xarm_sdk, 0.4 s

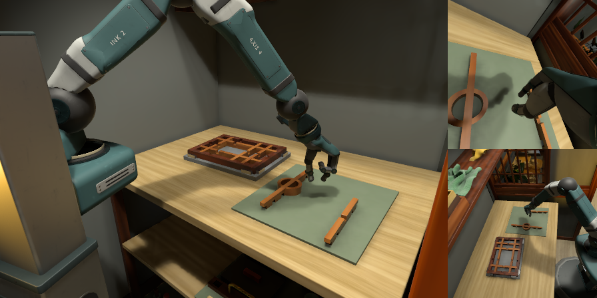R 406 -483 86, 0 10 -99, 49 -87 -9, 11, tips 15 29 124, 15 65 126, 7 44 74. Base. Camera -347 -526 452, 86 37 -36, 38 -92 -3
arm.set_servo_cartesian([406.2, -482.5, 86.0, -174.8, -3.0, 29.1])
arm.set_gripper_position(95)
arm.move_thumb(14.6, 28.7, 124.4)
arm.move_index(15.4, 64.7, 125.7)
arm.move_middle(6.7, 44.1, 74.3)
base.move(0.0, 0.0, 0.0)

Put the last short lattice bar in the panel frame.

arm.set_servo_cartesian([374.0, -515.3, 82.3, -175.1, -10.3, 13.2])
arm.set_gripper_position(94)
arm.move_thumb(14.6, 28.8, 124.4)
arm.move_index(15.4, 64.6, 125.7)
arm.move_middle(6.6, 44.0, 74.3)
base.move(0.1, 0.0, 0.0)
